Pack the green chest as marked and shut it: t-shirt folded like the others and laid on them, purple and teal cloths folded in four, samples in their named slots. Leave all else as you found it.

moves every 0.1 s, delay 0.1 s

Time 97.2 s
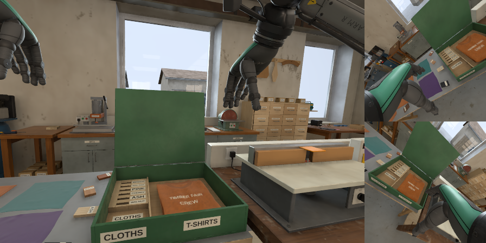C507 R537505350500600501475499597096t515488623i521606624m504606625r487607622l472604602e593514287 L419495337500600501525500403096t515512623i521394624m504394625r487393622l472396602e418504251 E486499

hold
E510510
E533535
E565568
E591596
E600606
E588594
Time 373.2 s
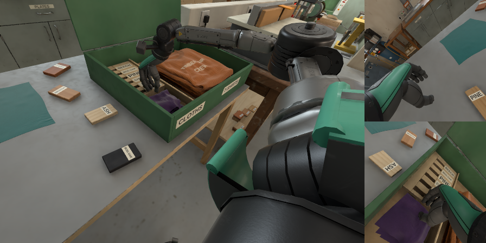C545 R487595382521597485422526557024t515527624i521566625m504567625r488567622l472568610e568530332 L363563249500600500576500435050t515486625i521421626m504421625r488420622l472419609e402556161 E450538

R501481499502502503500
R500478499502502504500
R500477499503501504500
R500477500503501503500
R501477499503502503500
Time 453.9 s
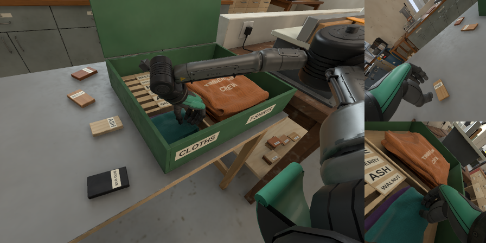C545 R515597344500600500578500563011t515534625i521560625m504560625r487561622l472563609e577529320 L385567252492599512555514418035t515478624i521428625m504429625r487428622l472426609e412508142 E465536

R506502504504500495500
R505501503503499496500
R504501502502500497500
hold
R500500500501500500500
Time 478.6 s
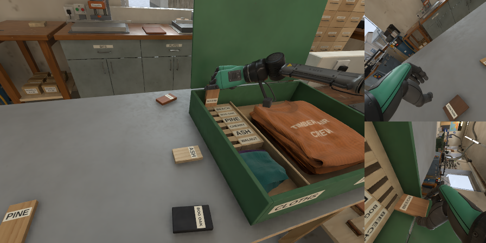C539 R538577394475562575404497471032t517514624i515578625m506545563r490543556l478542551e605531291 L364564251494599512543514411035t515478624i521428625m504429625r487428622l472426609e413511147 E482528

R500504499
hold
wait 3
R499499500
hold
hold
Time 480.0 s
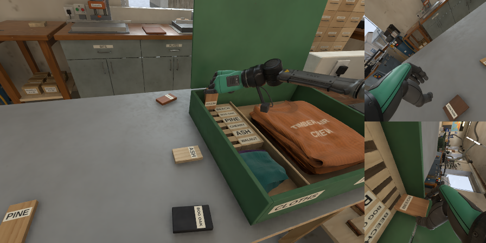C539 R538580394476560577404499471032t517514624i515578625m506545563r490543556l478542551e605533291 L364564251494599512543514411035t515478624i521428625m504429625r487428622l472426609e413511148 E482528

R500506500503500499500
R499505499503500499500
R500504499503500500500
hold
R500501500
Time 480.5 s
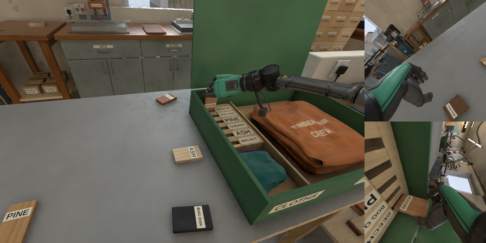C539 R538583394476556579404501470032t517514624i515578625m506545563r490543556l478542551e606535291 L364564251494599512543514411035t515478624i521428625m504429625r487428622l472426609e413511148 E482528

hold
hold
hold
R500501500
R500503500500499499500
R500504500
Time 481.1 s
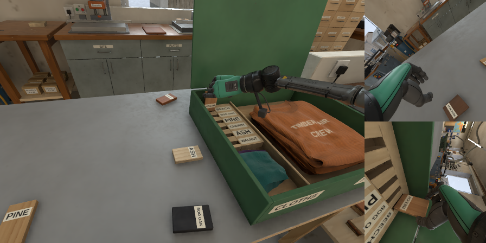C539 R538583394476556579405501470032t517514624i515578625m506545563r490543556l478542551e606535291 L364564251494599512543514411035t515478624i521428625m504429625r487428622l472426609e413511148 E482528

R500504500
R501505500
R500504500
R500502500
hold
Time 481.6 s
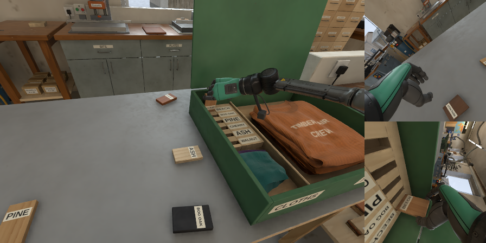C539 R538585394476556579405502470032t517514624i515578625m506545563r490543556l478542551e605536291 L364564251494599512543514411035t515478624i521428625m504429625r487428622l472426609e413511148 E482528

hold
R500502500
R500504500
R500506500
R500507499
R500507499
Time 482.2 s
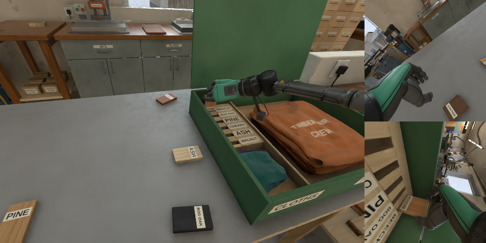C539 R538587394476556579405502470032t517514624i515578625m506545563r490543556l478542551e605537292 L364564251494599512543514411035t515478624i521428625m504429625r487428622l472426609e413511148 E482528

R500505500
R500503500
hold
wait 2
R500500500
R500501500
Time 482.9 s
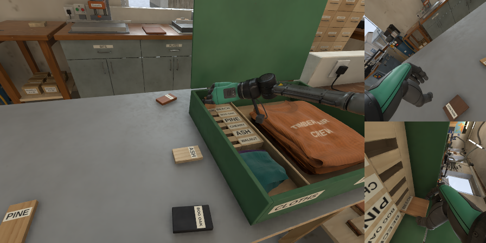C539 R538589394476556579405502470032t517514624i515578625m506545563r490543556l478542551e605538292 L364564251494599512543514411035t515478624i521428625m504429625r487428622l472426609e413511148 E482528

R500502500
R500502500
hold
hold
Rt502520497i502479496
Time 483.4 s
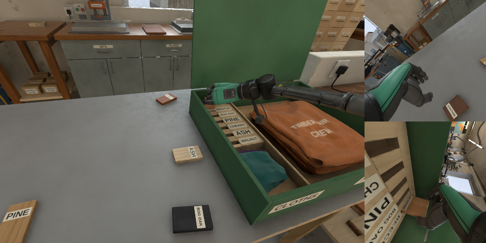C539 R538590394476556579405502470032t517514624i515578625m506545563r490543556l478542551e605538292 L364564251494599512543514411035t515478624i521428625m504429625r487428622l472426609e413511148 E482528

Rt500507499i500493499
Rt500499500i500501500
Rt500499500
Rt500499500i500502500
Rt500499500i500502500
Rt500495500i500506500m500500502r500499501l500499501
Rt499494500m500499506r500500503
Rt499497500r500499505l500499504
Rm500500506r500497505
Rt499501500m500500506r500498506l501499506
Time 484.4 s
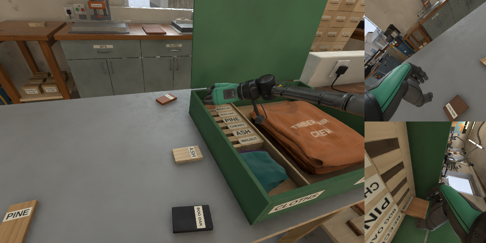C539 R538590394476556579405502470043t516507624i515586625m506544567r490543559l478540552e605538292 L364564251494599512543514411035t515478624i521428625m504429625r487428622l472426609e413511148 E482528

Rm500500505
Rl501499504
Rr500500502
Rm500500501
hold
R500496500
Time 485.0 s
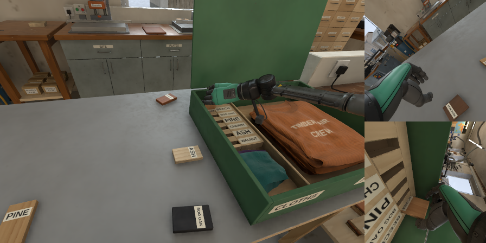C539 R538590394476556579405502470042t515507624i515586625m506544574r490540566l479539559e605538292 L364564251494599512543514411035t515478624i521428625m504429625r487428622l472426609e413511148 E482528

R500490500
R500481500
R500471500
R498466496499499500500e503482495
R493465490497498499500
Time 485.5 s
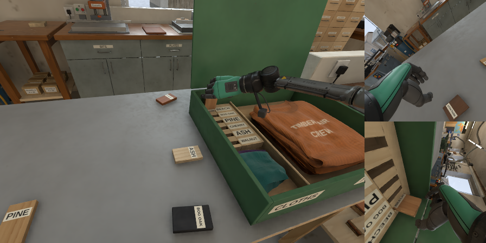C539 R538582394476556579405502470042t515507624i515586625m506544574r490540566l479539559e605535291 L364564251494599512543514411035t515478624i521428625m504429625r487428622l472426609e413511148 E482528

R485472480495495498500
R478484471492492497500
R474496464489490496500
R474502461488490495500
R475505460489490495500
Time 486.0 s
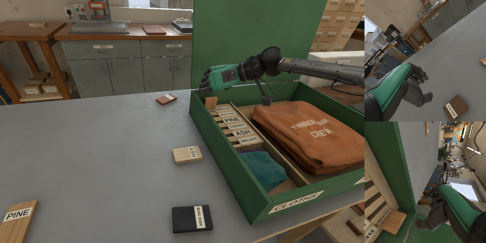C539 R528573381470566569409502458042t515507624i515586625m506544574r490540566l479539559e606528290 L364564251494599512543514411035t515478624i521428625m504429625r487428622l472426609e413511148 E482528

R477507460489490494500e499497500
R478507460489489494500
R479508459489489493500
R480506458489489493500
R482507457489489492500
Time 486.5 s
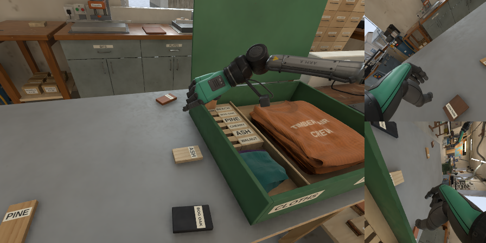C539 R517577360468581550418503443042t515507624i515586625m506544574r490540566l479539559e605525290 L364564251494599512543514411035t515478624i521428625m504429625r487428622l472426609e413511147 E482528

R483506457489488492500
R484506456489488491500e490496507
R486506456489488490500e490497507
R488507456490487490500e487494508
R490506457490487489500e486493508
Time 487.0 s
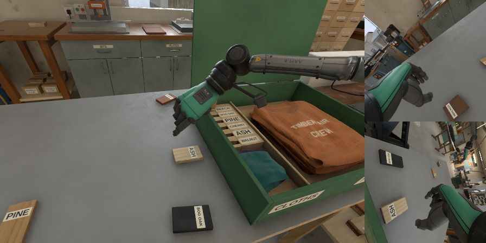C539 R509581337474592528432502427042t515507624i515586625m506544574r490540566l479539559e601522293 L364564251494599512543514411035t515478624i521428625m504429625r487428622l472426609e413511148 E482528

R492505458490487489500e484491508
R494505460490487488500
R495504462491487488500
R496504464492488487500
R497504465493488487500
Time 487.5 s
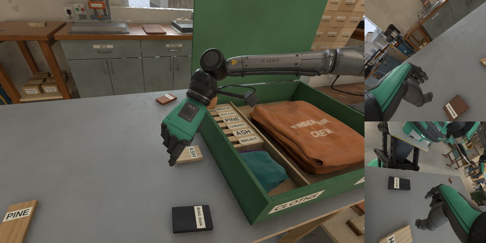C539 R506584316489599508450502413042t515507624i515586625m506544574r490540566l479539559e592518297 L364564251494599512543514411035t515478624i521428625m504429625r487428622l472426609e413511147 E482528

R499503468493487486500
R500502471493487486500
R500502474494487486500
R501502476495488486500
R501501478496488486500
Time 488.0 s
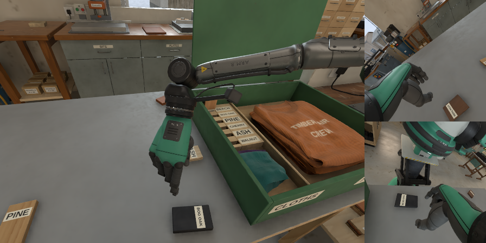C539 R507586301513599498471501404042t515507624i515586625m506544574r490540566l479539559e580514301 L364564251494599512543514411035t515478624i521428625m504429625r487428622l472426609e413511148 E482528

R501501480496488485500
R501500483496487485500
R501500486497487485500e464494503
R500499488498488485500
R499499490499488485500
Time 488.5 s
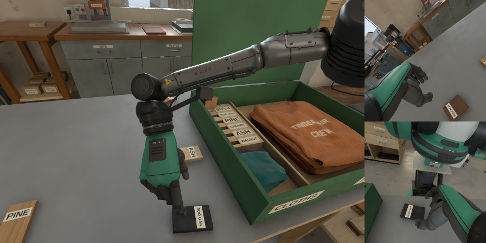C539 R508587292538592498493500400042t515507624i515586625m506544574r490540566l479539559e565512304 L364564251494599512543514411035t515478624i521428625m504429625r487428622l472426609e413511148 E482528

R498506492500488486500
R497516495501489487500
R498526497500492490500
R499533499500496495500
R500532500e493525507
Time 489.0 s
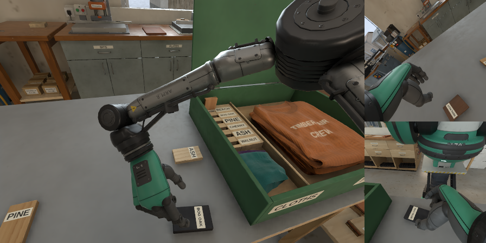C539 R508593289557582505510500401042t515507624i515586625m506544574r490540566l479539559e547515305 L364565251494599512543514411035t515478624i521428625m504429625r487428622l472426609e413511148 E482528

R501525500e501523507
R501515500
R500506500
hold
hold
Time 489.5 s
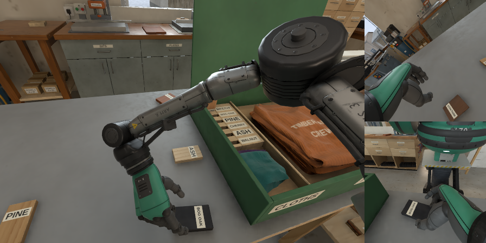C539 R508602289557582506510500401042t515507624i515586625m506544574r490540566l479539559e546523307 L364564251494599512543514411035t515478624i521428625m504429625r487428622l472426609e413511147 E482528

hold
R498501499t500497500i500503500
R496503498t500494500i500506500
R495506497i500506500
R494508497e498512502
R495509497e500516503
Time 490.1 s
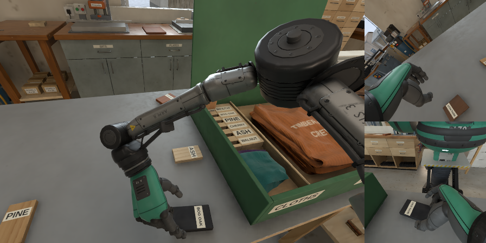C539 R507603288557582506510500401050t515503624i515591625m506544574r490540566l479539559e544524307 L364564251494599512543514411035t515478624i521428625m504429625r487428622l472426609e413511148 E482528

R497510498e501516503
R499511499e500513502
R500512500e501513502
R500511500e503514502
R500509500e503513502
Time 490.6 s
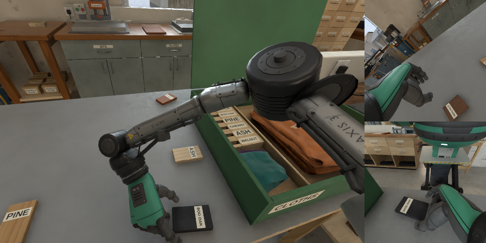C539 R505609287557582506510500400051t515502624i515592625m506544574r490540566l479539559e544531308 L364564251494599512543514411035t515478624i521428625m504429625r487428622l472426609e413511148 E482528

R500505500e502508501
Re500501500
hold
hold
Rt500503500i500497500
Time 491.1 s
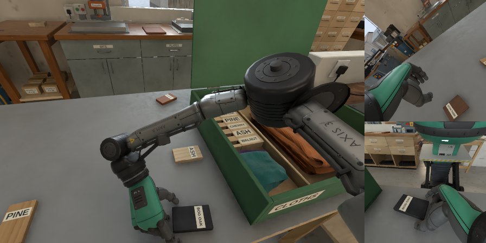C539 R505611288557582506510500401051t515502624i515592625m506544574r490540566l479539559e544534308 L364564251494599512543514411035t515478624i521428625m504429625r487428622l472426609e413511148 E482528

Rt500505500i500495500
Ri500495500
Rt500505500i500495500
Rt500505500i500495500
Ri500495500
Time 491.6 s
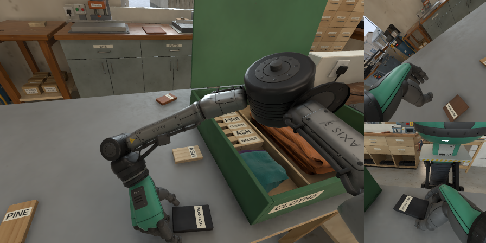C539 R505611287557582506510500401043t516507624i515586625m506544574r490540566l479539559e544534308 L364564251494599512543514411035t515478624i521428625m504429625r487428622l472426609e413511148 E482528

Rt499504500i500495500
Rt499504500i500495500
Rt499504500i500495500
Rt499504500i500495500
Rt499499500i500499500
Rt500509499i501491499m500500499r500500499l500500499
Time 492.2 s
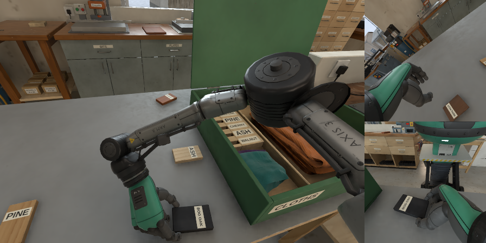C539 R505611287557582506510500401036t516510624i515578626m506544574r490540566l479539559e544534308 L364564251494599512543514411035t515478624i521428625m504429625r487428622l472426609e413511148 E482528

Rt501520498i502482497m500500497r500500497l500500498
Rt501527495i502475494l501500497
Ri502476494m500500497r500500497
Rt501528494i503473493m500500497r500500497l501501497
R500500500500501500500m500500497
Rt501527495m500500497r500500497l500500498
